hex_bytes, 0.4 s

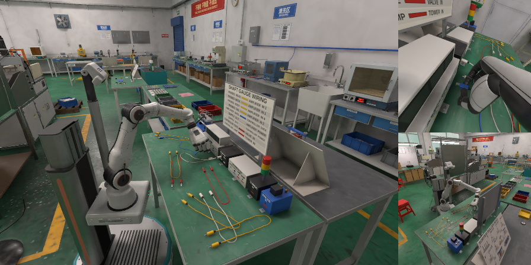R 55 706 1206, 31 94 11, 34 -1 -94, 1, tips 25 51 154, 26 81 156, 9 64 89, -15 61 79, -31 59 72. Base. Camera 1554, 0 42 91, 100 0 0

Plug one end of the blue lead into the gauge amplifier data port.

87680E83780D7D2791FFF800800800800800800800800800800800800800800800800800800
